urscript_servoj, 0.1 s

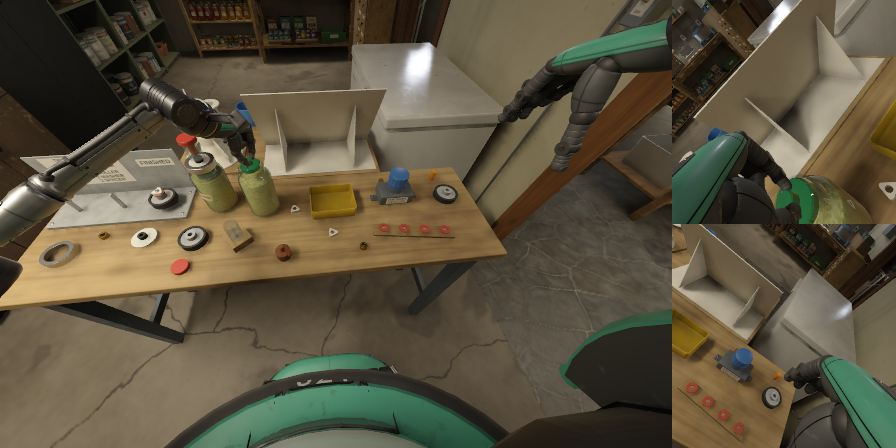R joints 23 72 20 135 78 -101 38, 376 -313 380, 0 0 -100, 100 0 0, 96, tips 15 -12 123, 21 106 124, 4 106 125, -13 107 122, -28 104 102. L joints 66 43 -58 91 55 -63 21, 615 164 191, 5 -2 -100, -94 35 -5, 5, tips 15 -33 124, 15 -61 125, 7 -45 63, -10 -42 56, -22 -41 51. Torso joints 272. Base. Camera 118 -8 557, 59 -7 -81, -10 -99 1
servoj([0.3979, 1.2635, 0.3470, 2.3552, 1.3559, -1.7659, 0.6592]) # right
rq_move(0) # right
set_thumb([0.015, -0.012, 0.123]) # right
set_index([0.021, 0.106, 0.124]) # right
set_middle([0.004, 0.106, 0.125]) # right
set_ring([-0.013, 0.107, 0.122]) # right
set_little([-0.028, 0.104, 0.102]) # right
servoj([1.1451, 0.7559, -1.0069, 1.5874, 0.9558, -1.0937, 0.3732]) # left
rq_move(242) # left
set_thumb([0.015, -0.033, 0.124]) # left
set_index([0.015, -0.061, 0.125]) # left
set_middle([0.007, -0.045, 0.063]) # left
set_ring([-0.010, -0.042, 0.056]) # left
set_little([-0.022, -0.041, 0.051]) # left
set_torso([0.272])
set_base([0.000, 0.000, 0.0000])

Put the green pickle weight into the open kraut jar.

servoj([1.1363, 0.7544, -1.0091, 1.5830, 0.9502, -1.0833, 0.3725]) # left
rq_move(255) # left
set_thumb([0.017, -0.047, 0.120]) # left
set_index([0.018, -0.047, 0.120]) # left
set_little([-0.021, -0.041, 0.051]) # left
set_base([0.000, 0.000, -0.0001])
